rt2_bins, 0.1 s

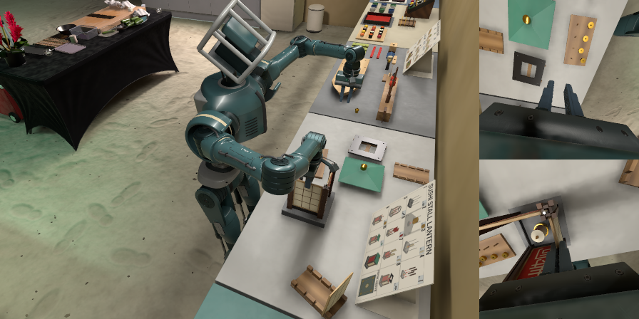R 364 -65 200, 0 1 -100, -2 -100 -1, 4. L 397 387 327, -1 0 -100, -100 1 1, 21. Base. Camera 502 -935 1086, -33 67 -66, 91 41 -4

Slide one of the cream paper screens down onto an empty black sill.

0 128 128 128 128 128 128 255 128 128 128 128 128 128 207 128 128 128
